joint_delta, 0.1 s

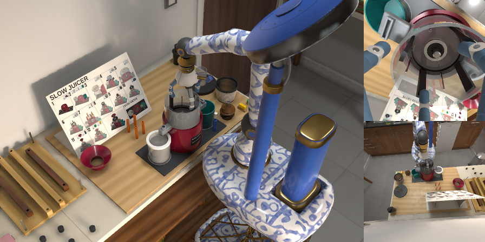R joints -20 -2 -12 122 -2 61 -80, 378 40 249, 0 -3 -100, -1 100 -3, 103, tips 0 -60 147, 51 29 147, -51 29 147. Torso joints 589. Base. Camera -516 971 1433, 49 -50 -72, -71 -71 0

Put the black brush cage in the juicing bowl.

R501502500506501491499510t500500500i508501499m493501499
